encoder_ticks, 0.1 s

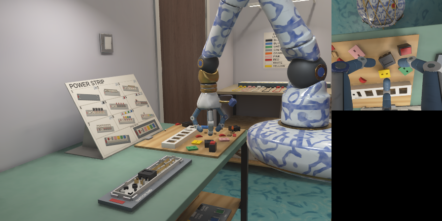R joints -51 26 -51 136 38 33 -85, 372 31 64, 0 0 -100, 58 81 0, 55, tips 0 -35 137, 30 18 137, -31 18 137. Torso joints 499. Base. Camera 10 1021 348, 47 -86 -19, -88 -47 -4
1471,2346,1473,3593,2484,2425,1085,55,0,-35,137,30,18,137,-31,18,137,499,0,0,2048

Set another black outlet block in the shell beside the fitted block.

1448,2385,1442,3596,2560,2435,1203,55,0,-35,137,31,18,137,-31,18,137,498,0,0,2048
